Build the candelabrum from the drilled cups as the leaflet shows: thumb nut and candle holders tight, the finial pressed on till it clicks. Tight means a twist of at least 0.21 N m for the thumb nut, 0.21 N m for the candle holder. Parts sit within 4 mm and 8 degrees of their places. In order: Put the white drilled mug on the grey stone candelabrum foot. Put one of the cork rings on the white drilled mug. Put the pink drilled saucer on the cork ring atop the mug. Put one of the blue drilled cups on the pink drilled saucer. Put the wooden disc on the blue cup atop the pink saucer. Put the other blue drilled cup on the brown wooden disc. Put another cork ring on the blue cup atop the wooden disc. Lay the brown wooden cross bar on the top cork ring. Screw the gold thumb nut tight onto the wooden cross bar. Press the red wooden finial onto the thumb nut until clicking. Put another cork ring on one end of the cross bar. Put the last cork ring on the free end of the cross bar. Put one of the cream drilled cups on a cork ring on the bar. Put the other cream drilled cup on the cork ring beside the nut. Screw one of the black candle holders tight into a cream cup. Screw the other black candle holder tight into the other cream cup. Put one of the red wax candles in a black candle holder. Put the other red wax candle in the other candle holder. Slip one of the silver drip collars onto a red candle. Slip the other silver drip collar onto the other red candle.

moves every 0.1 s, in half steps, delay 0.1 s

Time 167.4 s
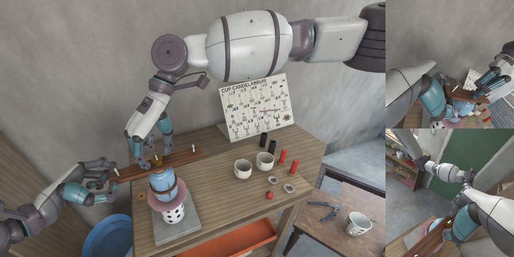C536 R469580334498600498441497419025t522527653i522590654m508554593e589528346 L442591324588538530533500405020t525470633i526415635m509444579e450614188

R497498496501390498500e371506449
R499504497502390496500
R496500498504390497500e379488438
R497500496502420496500
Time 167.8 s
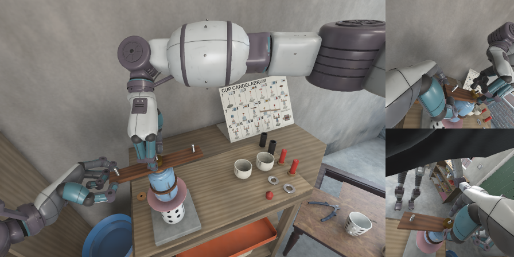C536 R468580334497600497505497400025t522527653i522590654m508554593e571529339 L442591324588538530533500405020t525470633i526415635m509444579e450614188

R499500497502462496500
R502500501
hold
hold
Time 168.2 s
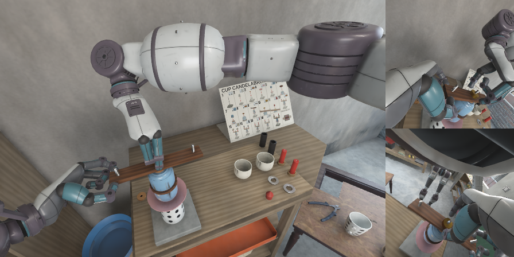C536 R468580333498600497539498408025t522527653i522590654m508554593e560528334 L442591324588538530533500405020t525470633i526415635m509444579e450614188

R498502499501500498500
Rt500503500i500498500
R500504500t500505500i500496500
R502506501t500505500
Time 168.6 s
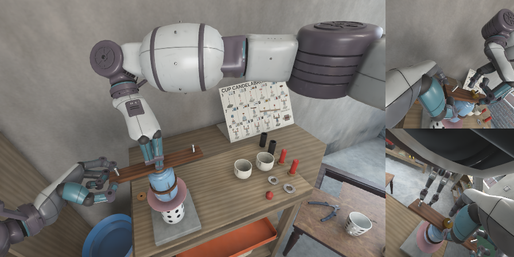C536 R468580333499600497539498408024t522527653i522589655m508554593e560528333 L442591324588538530533500405020t525470633i526415635m509444579e450614188

R502506501500502500500t499505500i500496500
Rt500504500i501496500
Rt500499500i501496500
R500500500500502500500i500496500
